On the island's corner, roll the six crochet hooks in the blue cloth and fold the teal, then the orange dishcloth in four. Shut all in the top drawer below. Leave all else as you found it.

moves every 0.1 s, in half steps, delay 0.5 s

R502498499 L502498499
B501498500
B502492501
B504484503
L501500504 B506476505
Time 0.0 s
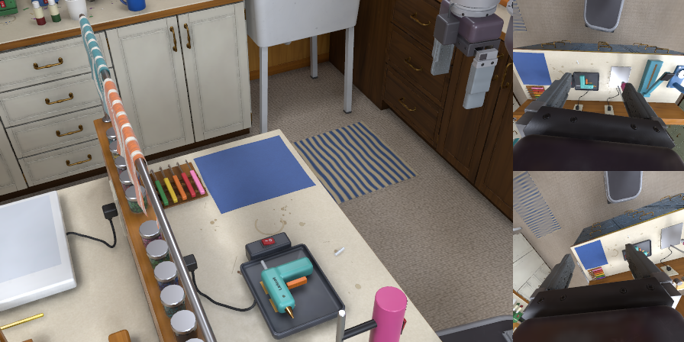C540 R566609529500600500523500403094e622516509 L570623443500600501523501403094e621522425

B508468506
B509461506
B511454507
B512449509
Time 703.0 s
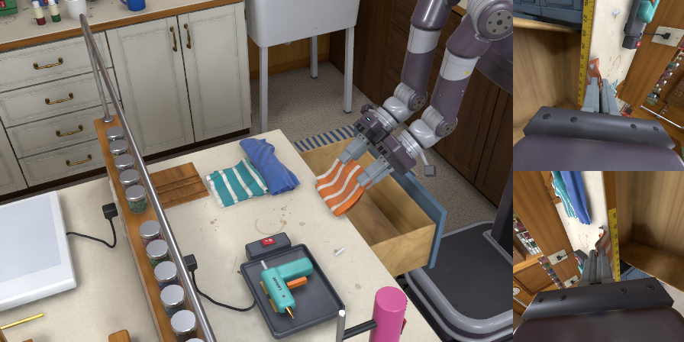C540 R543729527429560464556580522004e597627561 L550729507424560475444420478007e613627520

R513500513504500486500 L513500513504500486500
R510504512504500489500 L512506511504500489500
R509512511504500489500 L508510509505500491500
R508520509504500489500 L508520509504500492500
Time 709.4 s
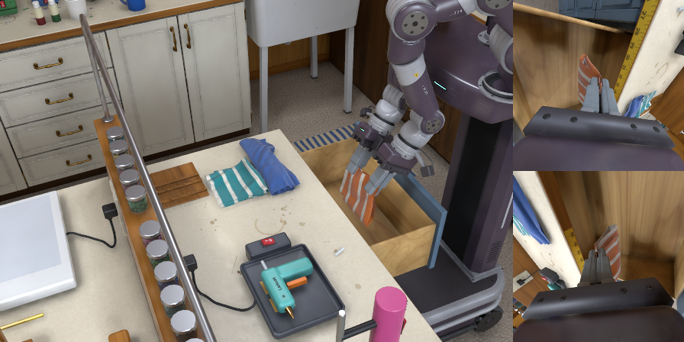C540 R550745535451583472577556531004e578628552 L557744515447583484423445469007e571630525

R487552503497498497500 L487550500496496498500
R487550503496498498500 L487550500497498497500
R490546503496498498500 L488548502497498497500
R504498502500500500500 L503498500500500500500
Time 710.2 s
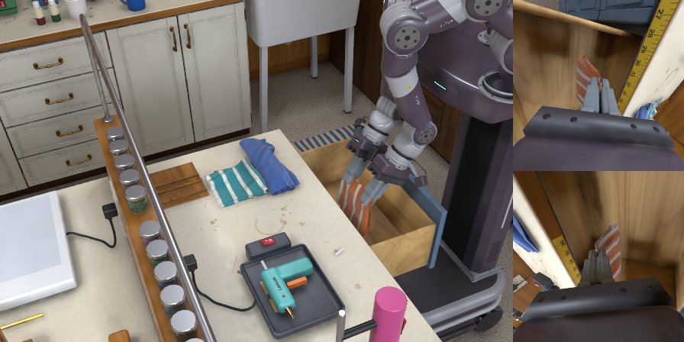C540 R547753535453583470577555531004e575636551 L555753515448583481423445468007e569638526

hold
hold
hold
hold
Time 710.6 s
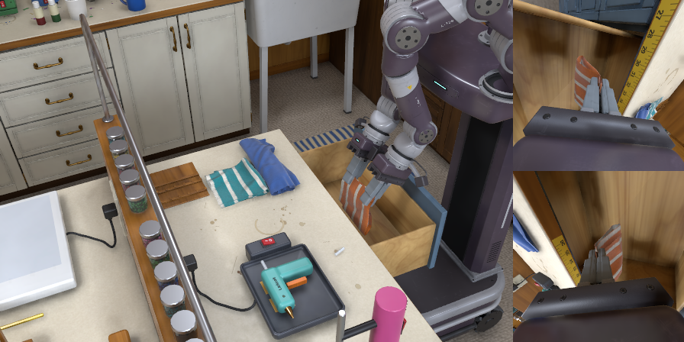C540 R548753535453583471577555531004e575637551 L555753514448583481423445468007e569638526

hold
hold
hold
hold
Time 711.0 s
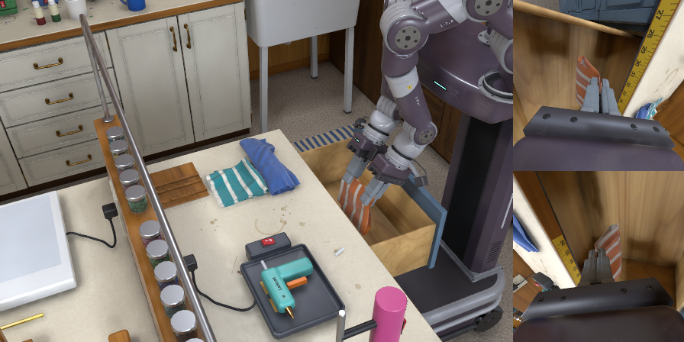C540 R548753535453583470577555531004e575637551 L555753515448583481423445468007e569638526

hold
hold
hold
L500498503
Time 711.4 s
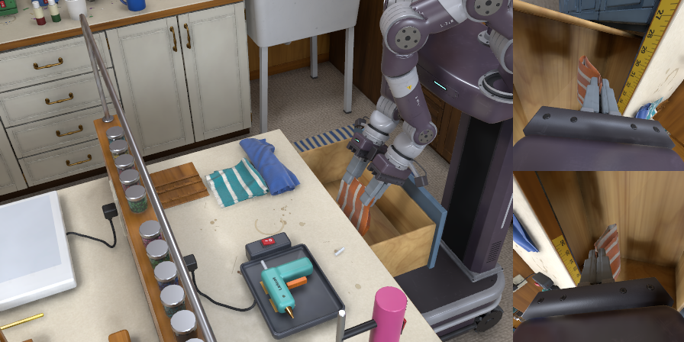C540 R548753535453583470577555531004e575637551 L555753514448583481423445468007e569638526

R497500503 L497498503 B499501500
R491500502 L493498501 B496501500
R487498503 L488498502 B493502500
R486496501 L486498501 B491503500
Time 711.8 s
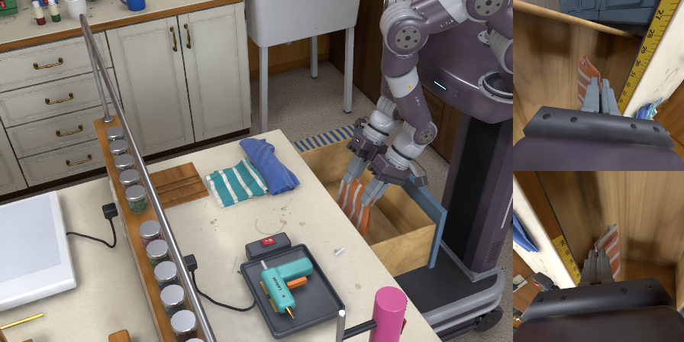C540 R548753535453583470577555531004e575637551 L555753514448583481423445468007e569638526

R482498499 L480498501 B490504500
R476500499 L476500499 B488504500
R473498501 L473500498 B487505500
R473498501 L473498501 B486505500
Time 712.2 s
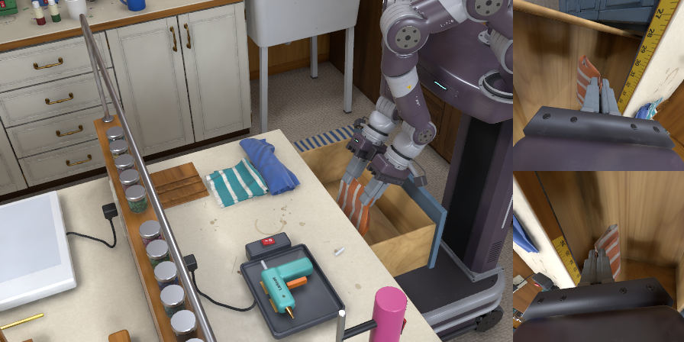C540 R547754535453583470577555532004e575637552 L555753515448584481423445468007e570638526

R472498500 L472496500 B485505500
R472498500 L472498500 B485505500
R476498502 L474498500 B487505500
R476498502 L474498500 B488504500
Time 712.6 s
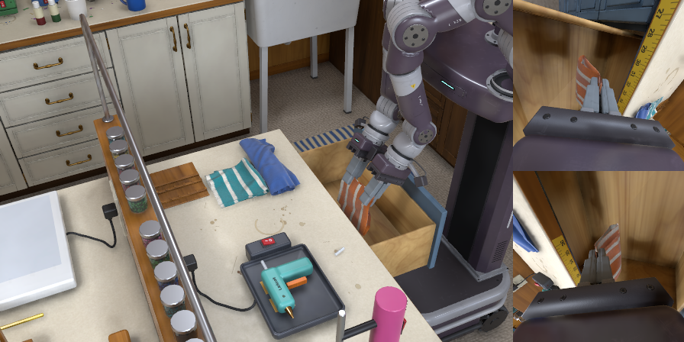C540 R547754535453583470577555532004e575637553 L555753515448583481423445468007e573637526

R477498500 L477498500 B489504500
R482498499 L483498501 B490503500
R487498500 L488498502 B493502500
R491498502 L493498501 B495502501
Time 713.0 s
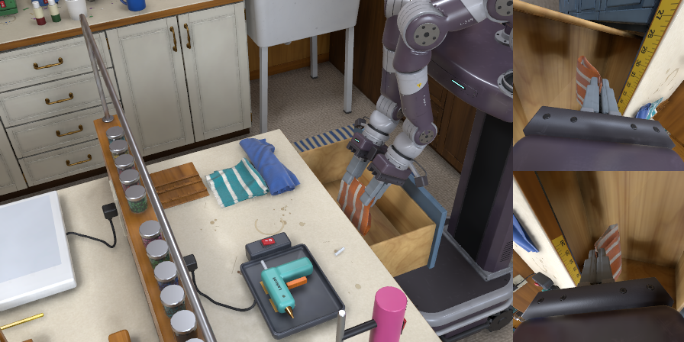C540 R548753535453583470577555531004e577637556 L555753515448583481423445468007e580636525

L496498501
hold
L500498500
hold
